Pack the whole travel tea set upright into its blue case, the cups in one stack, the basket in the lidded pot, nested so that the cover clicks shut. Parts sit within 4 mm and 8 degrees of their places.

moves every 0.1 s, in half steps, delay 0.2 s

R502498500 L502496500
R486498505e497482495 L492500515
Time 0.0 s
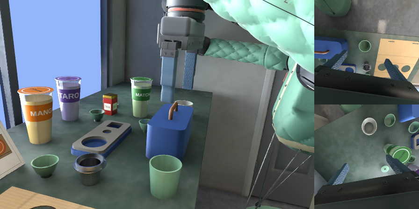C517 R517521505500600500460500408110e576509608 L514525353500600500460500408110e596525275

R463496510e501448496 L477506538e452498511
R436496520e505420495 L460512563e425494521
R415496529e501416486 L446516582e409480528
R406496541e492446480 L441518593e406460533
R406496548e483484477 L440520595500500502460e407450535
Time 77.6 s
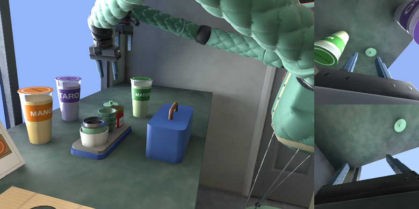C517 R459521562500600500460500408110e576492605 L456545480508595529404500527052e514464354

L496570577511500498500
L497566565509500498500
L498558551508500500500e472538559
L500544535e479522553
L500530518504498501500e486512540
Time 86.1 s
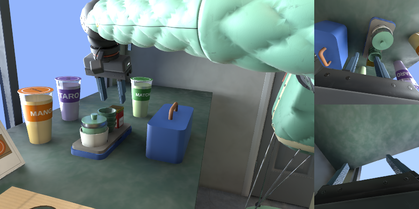C517 R460521562500600500460500408110e576492605 L477545404507595529404499526046e557495292

L608484528476500507500
L607480527478500505500
L595480523483500504500e488464516
L582484519485500503500e486466515
L560498516490500500500
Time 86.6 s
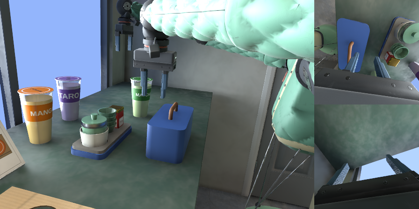C517 R459521562500600500460500408110e576492605 L505541411501600508403499526046e559492292

L538508511494502499500
L519508505
L508504502500500500500
hold
hold
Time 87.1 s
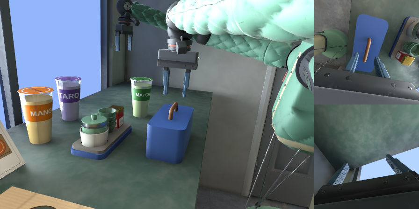C517 R459521562500600500460500408110e576492605 L519542414500600500404500526046e557488294

hold
L504508501
L504522501
L502534500
L502540500
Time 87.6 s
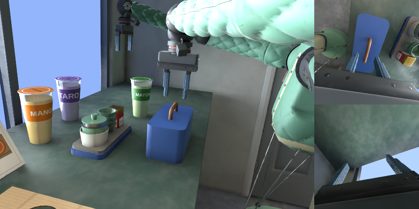C517 R459521562500600500460500408110e576492605 L519545414500600500403500526046e557488294

L504538501
L504530501
L504524501
L502518500
L502508500
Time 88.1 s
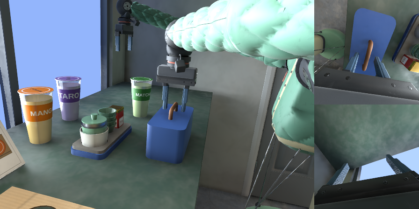C517 R459521562500600500460500408110e576492605 L519554414500600500403500526046e556490294

hold
hold
L504496501498500500461
hold
L502498500
hold
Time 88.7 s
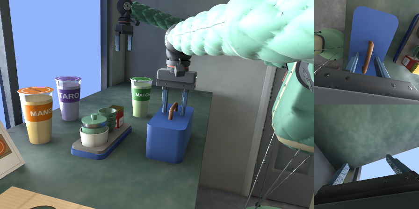C517 R459521562500600500460500408110e576492605 L519556414500600499403500526045e556490294

hold
hold
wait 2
L500472500
L496444499e497486505
L482420500
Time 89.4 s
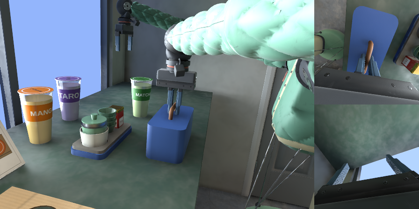C517 R459521562500600500460500408110e576492605 L519556414500600499403500526011e556490294

L465410500
L448408502
L436414499
L424426498501500502500
L416438499e476458533
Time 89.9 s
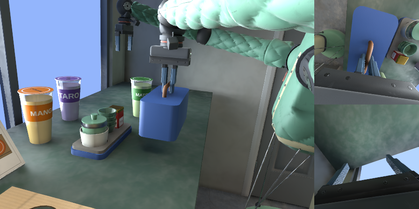C517 R459521562500600500460500408110e576492605 L512537414501600499404501526011e556482296

L412452500
L408462499
L403472500
L403480500
L416492498
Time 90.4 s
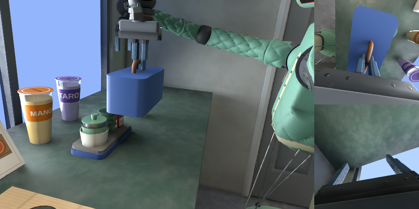C517 R459521562500600500460500408110e576492605 L486522413500600500404500526011e550469305

L433504498e465488537
L455514498
L477520501
L494514501
hold
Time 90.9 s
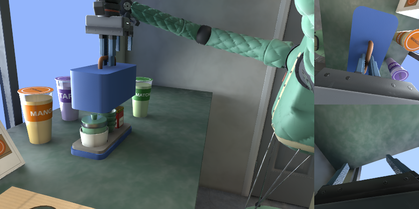C517 R459521562500600500460500408110e576492605 L468523413500600500404500526011e545466311

L504496501
hold
hold
hold
L501510502500502500500
L501524502498502500500
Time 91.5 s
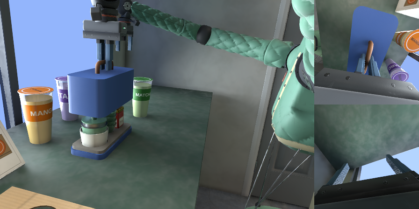C517 R459521562500600500460500408110e576492605 L467525413500600500404500526011e544466312

L503532503
L503532503
L504536501
L504536499
L504536499
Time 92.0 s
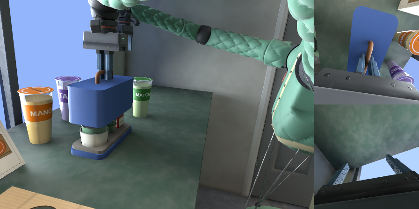C517 R459521562500600500460500408110e576492605 L466535414500600499404500527011e542468312

L504534501
L501532502
L502534500
L504534501
L504532501e481514512
